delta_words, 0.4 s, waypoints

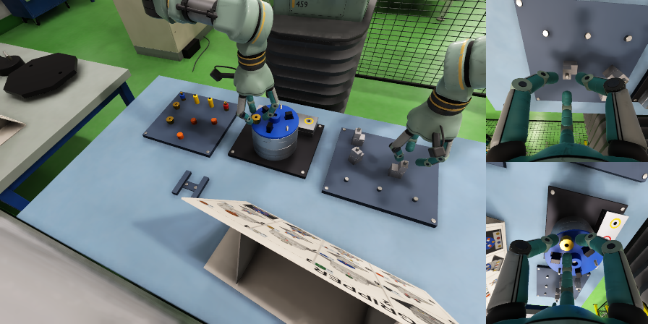R -12 462 506, 0 100 0, 68 0 73, 31, tips 0 -24 147, 21 12 146, -20 12 147. L 347 506 377, 0 100 0, -99 0 -15, 31, tips 0 24 146, 21 -12 146, -20 -12 146. Base. Camera 590, -8 79 60, 99 10 0

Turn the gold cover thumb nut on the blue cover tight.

R right 0 ccw 60 open 1i500500500m500500500 L right 0 open 1t500500500i499500500m500500500 B500500500
